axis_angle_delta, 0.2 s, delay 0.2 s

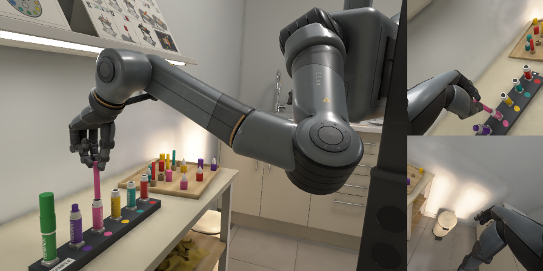R 380 -424 282, 0 -1 -100, 100 -1 0, 96, tips 17 -13 122, 29 106 123, 6 107 125, -18 107 121. L 345 550 180, 2 1 -100, -99 -15 -2, 3, tips 19 -35 124, 24 -55 122, 6 -54 120, -13 -40 67. Base. Camera -230 813 358, 69 -70 -18, -71 -71 4

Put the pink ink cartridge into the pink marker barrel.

right position: 0.0 0.0 0.0
left position: 0.0 0.0 -0.7; rotation: -0.97 -0.24 -0.08 0.1; gripper: 0.0; thumb: 0.0 -0.8 -0.2; index: 0.0 0.4 -0.1; middle: 0.0 0.4 -0.2; ring: 0.0 0.0 0.0
base: 0.0 0.0 0.0
